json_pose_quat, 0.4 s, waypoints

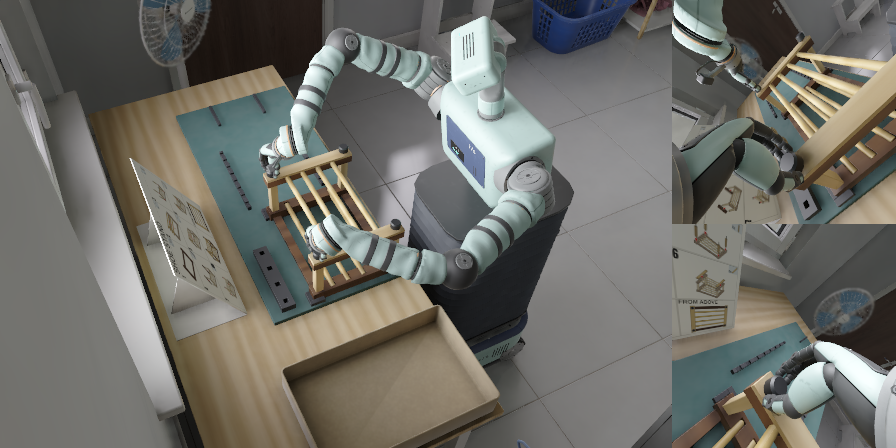R 601 -216 202, 0 0 -100, 26 -97 0, 25, tips 14 19 105, 18 58 105, 4 57 105. L 600 95 202, 0 1 -100, -3 100 1, 25, tips 13 -20 104, 18 -58 106, 3 -57 105. Base. Camera 1005 1002 1489, -29 -58 -76, -90 43 1
{"right": {"position": [0.601, -0.216, 0.202], "rotation": [0.000, 0.992, 0.129, -0.002], "gripper": 0.025, "thumb": [0.014, 0.019, 0.105], "index": [0.018, 0.058, 0.105], "middle": [0.004, 0.057, 0.105]}, "left": {"position": [0.600, 0.095, 0.202], "rotation": [0.002, -0.016, 1.000, 0.006], "gripper": 0.025, "thumb": [0.013, -0.020, 0.104], "index": [0.018, -0.058, 0.106], "middle": [0.003, -0.057, 0.105]}, "base": [0.000, 0.000, 0.000]}

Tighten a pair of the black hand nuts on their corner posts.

{"right": {"rotation": [-0.002, 0.863, 0.505, 0.000], "gripper": 0.033, "thumb": [0.014, 0.017, 0.105], "index": [0.018, 0.061, 0.105], "middle": [0.004, 0.060, 0.105]}, "left": {"position": [0.600, 0.096, 0.202], "rotation": [0.000, -0.436, 0.900, 0.000], "gripper": 0.034, "thumb": [0.013, -0.016, 0.104], "index": [0.018, -0.062, 0.106], "middle": [0.003, -0.063, 0.105]}}
